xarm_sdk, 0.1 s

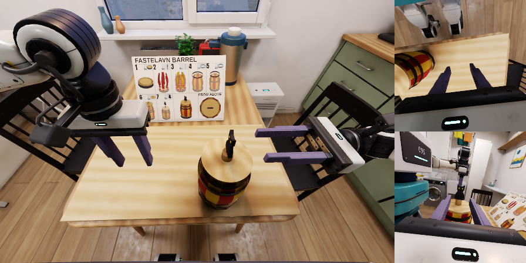R 348 -156 266, -3 100 0, 100 3 1, 58. L 337 154 216, 0 0 -100, -3 100 0, 60. Base. Head 0 49. Camera 148 0 538, 66 0 -75, 0 -100 0
right.set_servo_cartesian([347.7, -156.2, 265.9, 88.2, -89.6, -176.7])
right.set_gripper_position(382)
left.set_servo_cartesian([337.4, 154.4, 215.9, -179.9, -0.3, -178.3])
left.set_gripper_position(398)
base.move(0.0, 0.0, 0.0)
head.move(-0.1, 48.7)

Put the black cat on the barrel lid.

right.set_servo_cartesian([348.2, -198.3, 273.3, 53.5, -89.5, -141.9])
left.set_servo_cartesian([337.4, 154.4, 215.8, -179.9, -0.3, -178.3])
base.move(-0.2, 0.0, 0.0)
head.move(-0.3, 48.7)
